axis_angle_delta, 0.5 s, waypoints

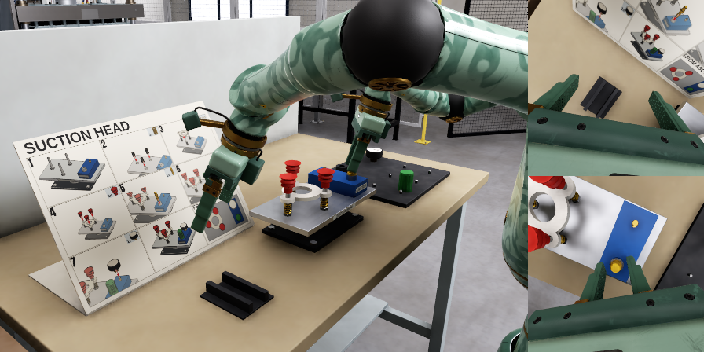R 479 -3 132, 25 15 -96, 51 -86 0, 34. L 551 393 153, 37 12 -92, 31 -95 0, 110. Base. Camera 75 951 482, 52 -78 -35, -83 -56 0

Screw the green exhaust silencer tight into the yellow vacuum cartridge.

right position: -2.0 -6.3 1.6; rotation: -0.52 0.86 0.02 5.0; gripper: 5.4
left position: 0.0 0.0 0.0
base: 0.0 0.0 0.0
